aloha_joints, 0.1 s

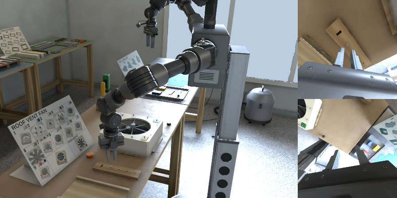R joints 144 46 -125 129 -74 32 -52, 401 -324 456, 0 0 -100, 61 -79 0, 48. L joints 83 55 -121 93 -53 -6 -112, 456 447 76, 0 -1 -100, -86 -51 0, 20. Torso joints 926. Base. Camera 120 1633 878, 13 -92 -38, -99 -15 3
[1.440, 0.962, -2.115, 1.631, -0.918, -0.108, -1.952, 0.18, 2.520, 0.804, -2.178, 2.247, -1.287, 0.563, -0.901, 0.44, 0.926, 0.000, 0.000, 0.000]

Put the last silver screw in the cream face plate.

[1.421, 0.951, -2.115, 1.613, -0.901, -0.111, -1.956, 0.18, 2.519, 0.803, -2.178, 2.247, -1.287, 0.563, -0.900, 0.44, 0.926, 0.000, 0.000, 0.000]
